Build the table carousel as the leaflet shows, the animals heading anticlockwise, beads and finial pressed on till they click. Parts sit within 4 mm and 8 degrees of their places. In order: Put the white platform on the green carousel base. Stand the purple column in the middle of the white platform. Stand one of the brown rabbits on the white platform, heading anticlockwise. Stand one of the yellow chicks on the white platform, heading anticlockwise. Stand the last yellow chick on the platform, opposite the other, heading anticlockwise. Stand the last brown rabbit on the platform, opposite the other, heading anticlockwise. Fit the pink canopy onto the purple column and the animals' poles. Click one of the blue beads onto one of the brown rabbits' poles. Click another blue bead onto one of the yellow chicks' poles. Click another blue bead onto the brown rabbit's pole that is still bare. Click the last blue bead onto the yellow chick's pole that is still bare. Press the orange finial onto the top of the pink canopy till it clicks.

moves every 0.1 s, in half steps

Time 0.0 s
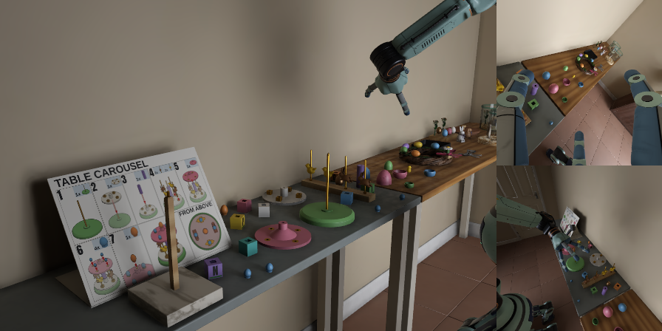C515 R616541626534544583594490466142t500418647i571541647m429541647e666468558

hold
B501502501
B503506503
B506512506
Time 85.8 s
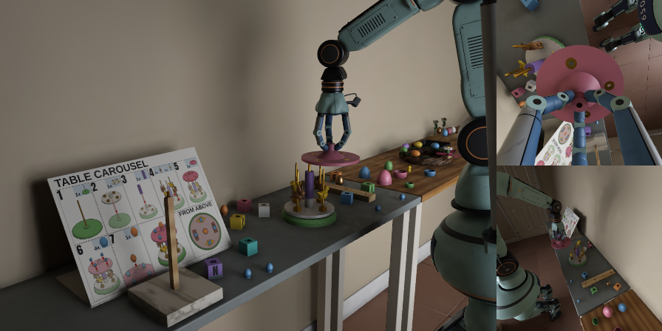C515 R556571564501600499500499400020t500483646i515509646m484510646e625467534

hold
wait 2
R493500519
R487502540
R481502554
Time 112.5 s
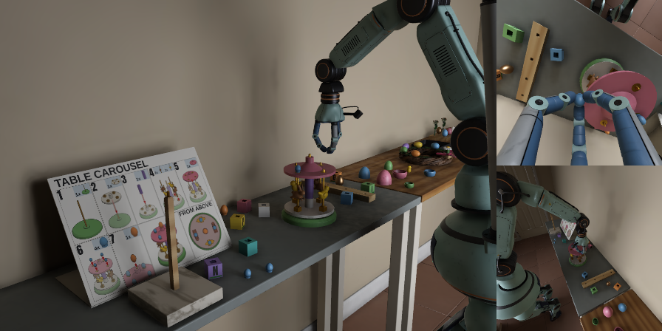C515 R560584611502600499424501435012t500486646i513507646m488507646e608477556

R389468472499506503500
R397488474498506501500
R414510479
R448526487501502502500
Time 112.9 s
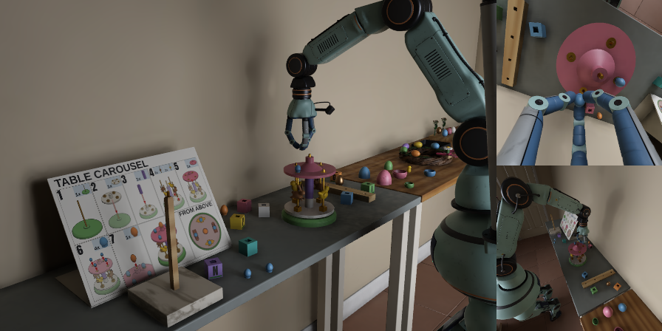C515 R538581606502600499422501438012t500486646i513507646m488507646e598482557

R480532496501502502500
R497522499
hold
hold
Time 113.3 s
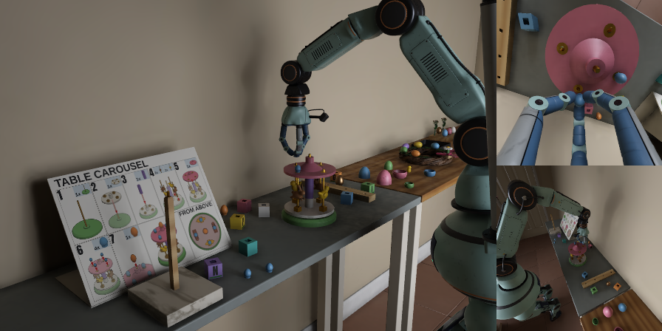C515 R535585605502600499421501438012t500486646i513507646m488507646e595484558

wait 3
Rm517491490
hold
hold
R501516502
R503532501
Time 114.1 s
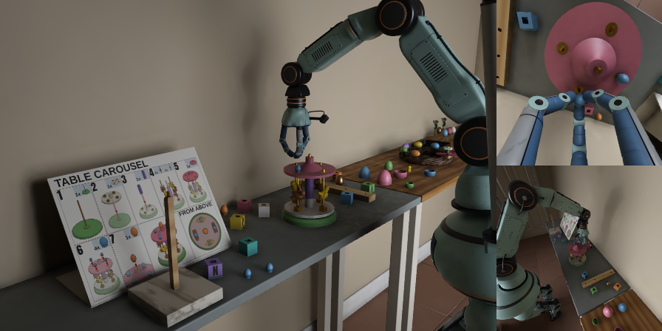C515 R535587605502600499421501438012t500486646i513507646m488507646e595484558

R503530501
R500520500
R500512500
hold
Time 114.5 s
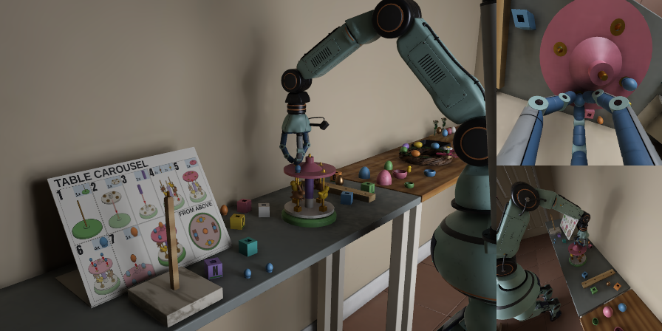C515 R536591605502600499421501438012t500486646i513507646m488507646e594485560

R500500500
hold
Rt500518490i479488486m521489487
Rt500527482i469482474m531482475
Rt500530479i465479468m535480469
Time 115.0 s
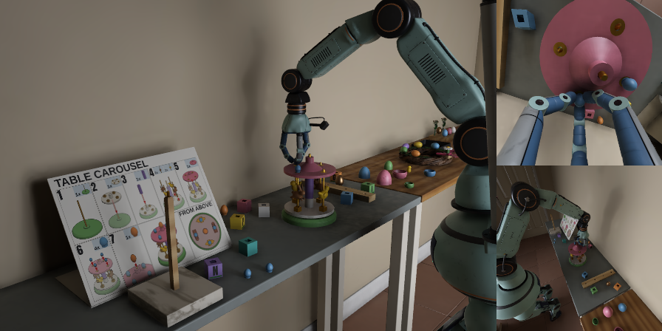C515 R536591605502600499421501438011t500487645i512507646m488507646e594485560

hold
Ri465479468
R500508500
R500516500
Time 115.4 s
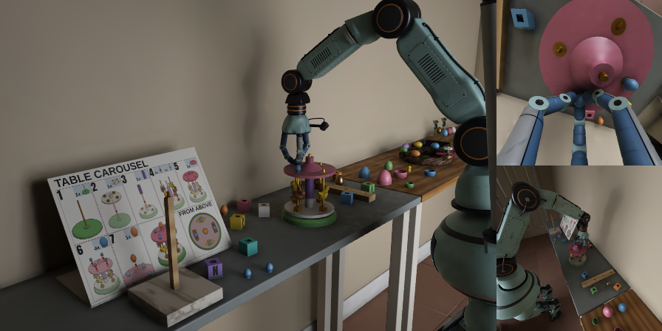C515 R536592605501600500421501438011t500487645i512507645m489507645e594486560

R500518500
R502522499
R502528499
R500532500t500528481i465479468m536479467
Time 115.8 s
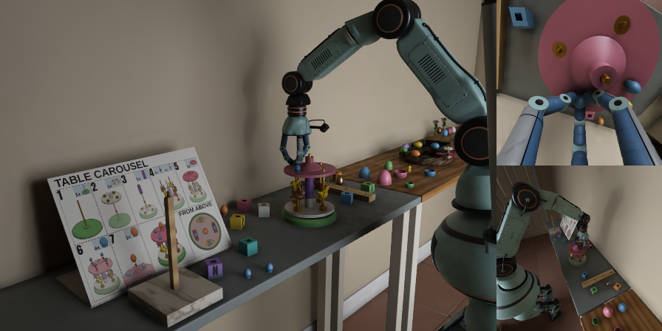C515 R536593605501600500421501438011t500488644i512508645m489508645e593486560

R500532500
hold
hold
R501518497t500526483i466479471m534479470
R501506497t500523485i469481475m531480474
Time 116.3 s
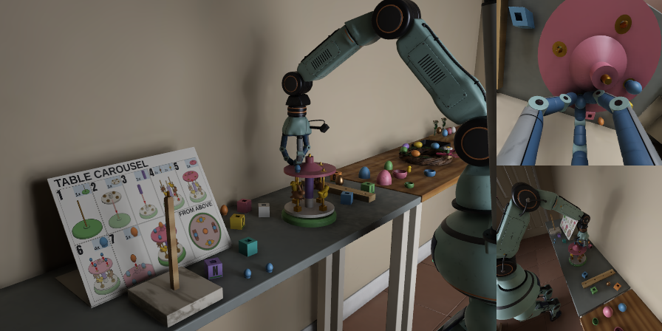C515 R536593606501600500421501438011t500488644i512508645m489508645e593486560

R499498498t500522487i471482477m529482476
R500490500t500521488i472483479m528483478
R500490500t500520488i473484480m527483479
Rt500520488m526484480
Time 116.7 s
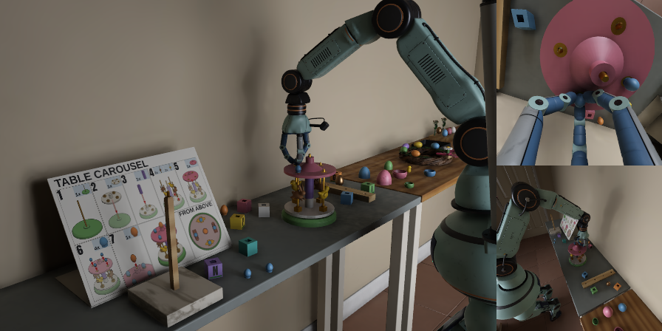C515 R536592605502600499421501438012t500487645i513507646m489507646e594486560

Rt500520489i474485482m526485481
Rt500519489i475486482m525485481
hold
hold
R500504500
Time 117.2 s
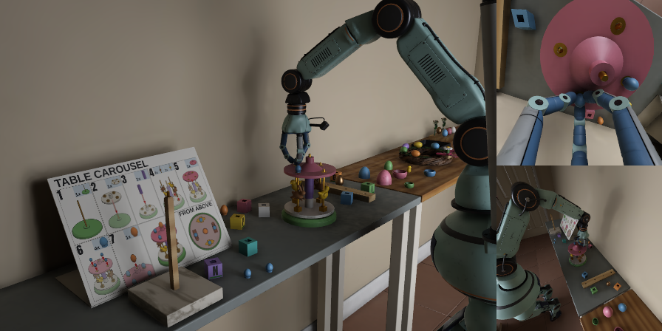C515 R536592605502600499421501438012t500487645i513508646m489507646e594485560

R500508500m524485482
R500508500
hold
hold
Rt500514493i481489488m519489488
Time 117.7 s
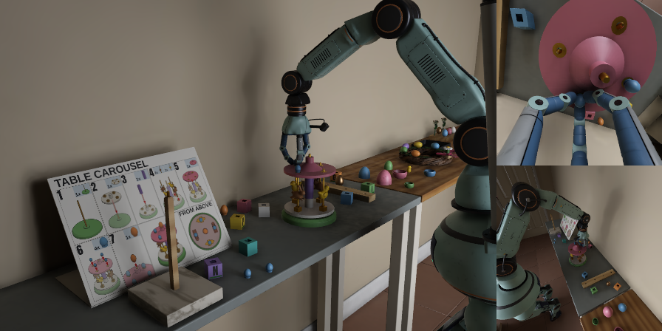C515 R536593605502600500421501438012t500487645i513508646m489507646e593486560

Rt500505498i493496497m507496497
Rt500499500i501500500m499500500
Rt500497500i503501500m498501500
Rt500496500i503502500m497502500
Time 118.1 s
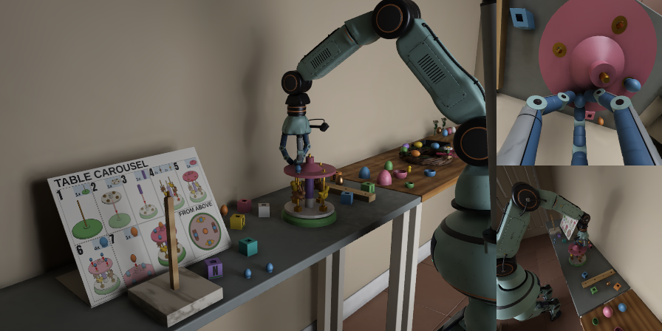C515 R536593605502600499421501438017t500484646i515509646m486509646e593486560

hold
Rt500499500i501501500m497501500
Rt500498500i501501500
Rt500498501m498501500
Rt500498501i501500500
Rt500498501i501500500
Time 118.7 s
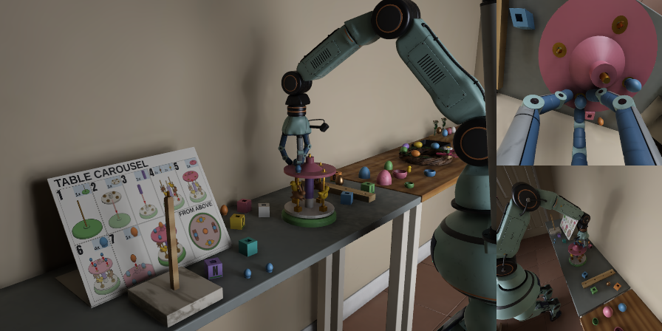C515 R536593605502600499421501438025t500479647i518510646m482511646e593486560

Rm499500500
hold
R500496500
R500480500
R499462496
R488452483501500502500
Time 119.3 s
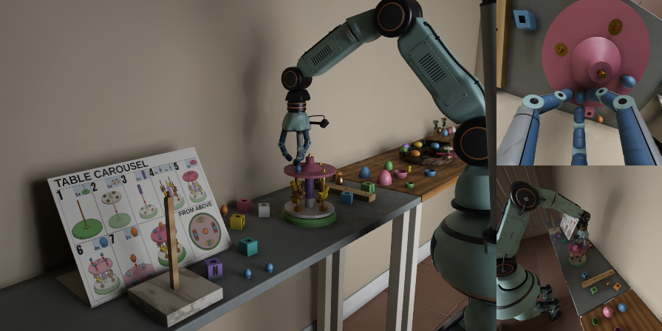C515 R535589605501600499421501438026t500479647i518510646m482510646e595484559

R474454464499500504500
R459472435498500507500
R451492411498498507500
R452510394498498507500
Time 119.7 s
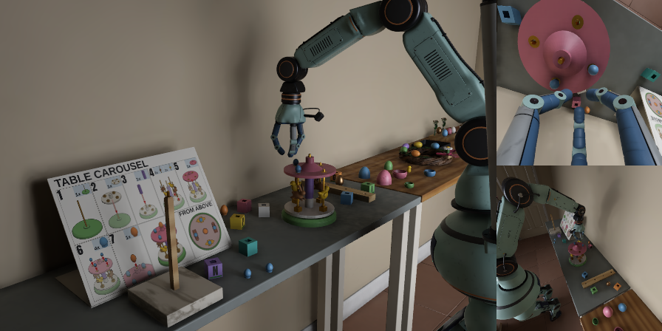C515 R527582592497600499422497438026t500479647i518510646m482510646e596481552

R459524389498500507500
R468532391499500509500
R475538393499500509500
R480544389497498509500
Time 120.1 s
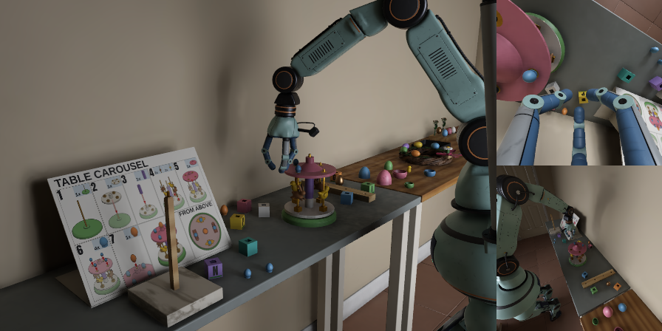C515 R520588571492600499422493438026t500479647i518510646m482510646e594480545

R482548390497498509500
R487548393499500509500
R490550394497500511500
R492552394497498511500
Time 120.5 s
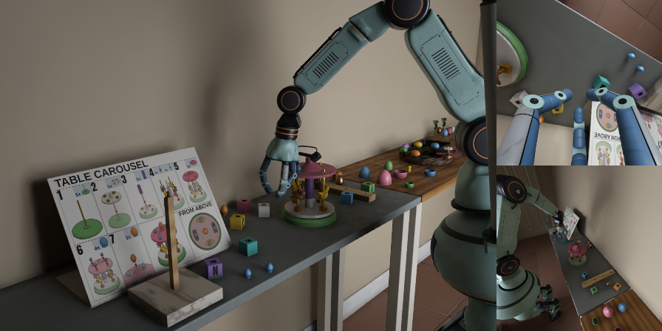C515 R517600544484599498423487437026t500479647i518510646m482510646e591480538

R494554393497498511500
R494554393497498511500
R496552394497500511500
R497548403497500511500
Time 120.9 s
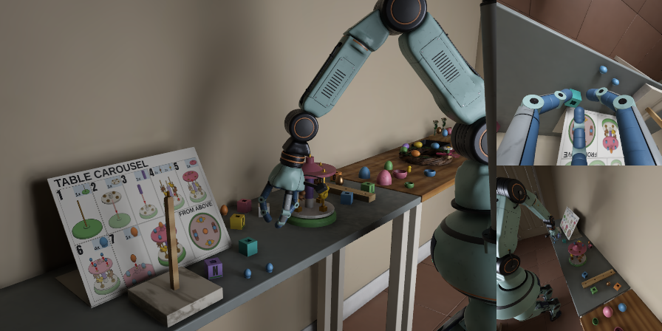C515 R515611521476597497425480437026t500479647i518510646m482510646e585484529

R497540417499498509500
R497532438498498507500
R496520459
R498510480
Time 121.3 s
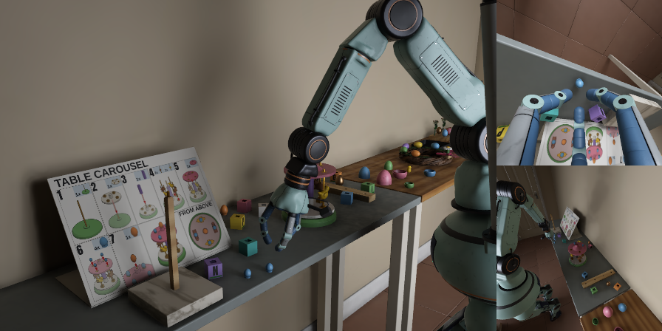C515 R514618507471596496427476436026t500479647i518510646m482510646e580487523

hold
hold
hold
hold
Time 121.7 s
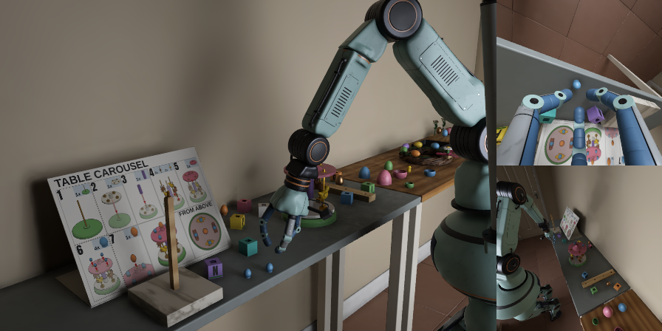C515 R514619506471596496427475436026t500479647i518510646m482510646e580488522

hold
hold
R494506502502500493500
R490512501502500487500
R484518501502500479500
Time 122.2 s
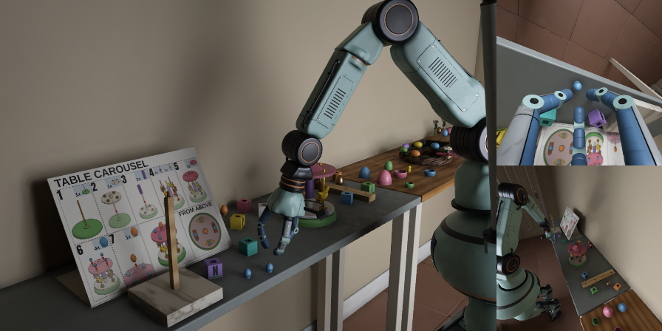C515 R513620506478598497425481436026t500479647i518510646m482510646e578489522

R482522502504500474500
R482524502504500474500
R484524501505500475500
R488528502502500480500
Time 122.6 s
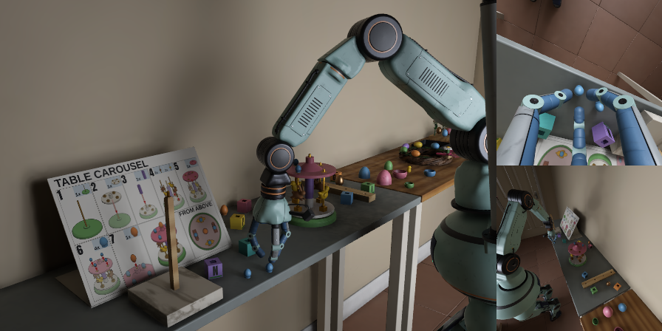C515 R510625507496600500423497436026t500479647i518510646m482510646e569498521

R494532502500500487500
R498534501
R500530500
R500518500
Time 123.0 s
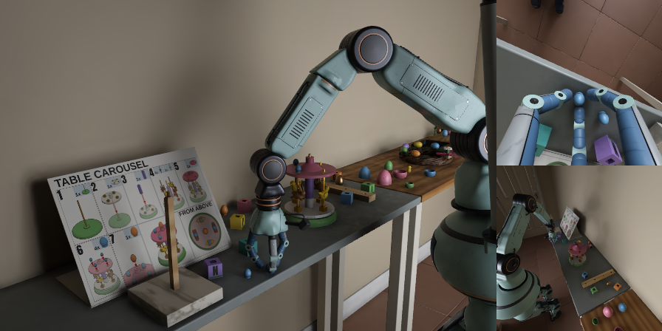C515 R509632507502600500423501436026t500479647i518510646m482510646e564505520

hold
hold
hold
Rt500505500i496498500m504498500
hold
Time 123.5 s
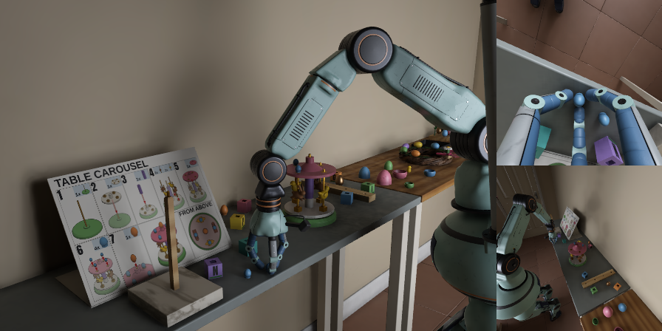C515 R509633507501600500423501436022t500482647i516510647m483510647e564505520

Rt500505500i496498500m504498500
Rt500505500i496498500m504497500
Rt500505500i496497500m504497500
Rt500503498i496497498m504497498
